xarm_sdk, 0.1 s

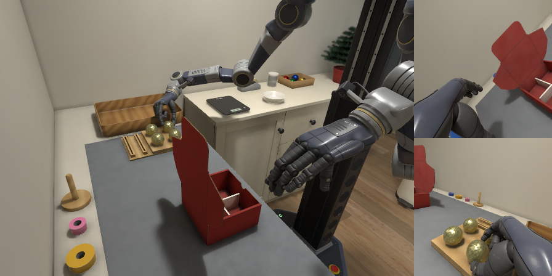R 495 -402 54, 13 59 -79, 91 25 34, 28, tips 15 16 125, 15 75 126, 6 44 75, -10 40 66, -22 39 60. L 489 277 245, 26 0 -97, -93 26 -25, 96, tips 15 12 123, 21 -106 124, 4 -106 125, -13 -107 122, -28 -104 102. Base. Camera 812 503 545, -42 -75 -51, -88 48 3
right.set_servo_cartesian([495.4, -402.4, 54.2, 156.8, -30.2, 117.8])
right.set_gripper_position(249)
right.move_thumb(15.4, 16.2, 124.8)
right.move_index(15.0, 75.1, 125.6)
right.move_middle(6.4, 43.5, 74.5)
right.move_ring(-9.9, 40.1, 66.0)
right.move_little(-21.6, 39.2, 59.7)
left.set_servo_cartesian([488.8, 277.3, 245.4, -165.7, 3.6, -104.5])
left.set_gripper_position(850)
left.move_thumb(15.0, 12.0, 123.1)
left.move_index(21.1, -105.7, 124.2)
left.move_middle(4.0, -106.2, 125.3)
left.move_ring(-12.6, -106.9, 121.5)
left.move_little(-28.2, -104.4, 102.2)
base.move(0.0, 0.0, 0.0)

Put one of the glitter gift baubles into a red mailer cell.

right.set_servo_cartesian([496.0, -402.0, 63.8, 156.8, -30.2, 117.8])
right.set_gripper_position(110)
right.move_thumb(15.4, 21.0, 123.8)
right.move_index(16.0, 67.5, 124.6)
right.move_middle(6.4, 43.5, 71.6)
right.move_ring(-9.9, 40.0, 63.4)
right.move_little(-20.7, 39.1, 57.8)
left.set_servo_cartesian([488.9, 277.2, 245.4, -165.6, 3.5, -104.5])
base.move(0.1, -0.1, 0.0)
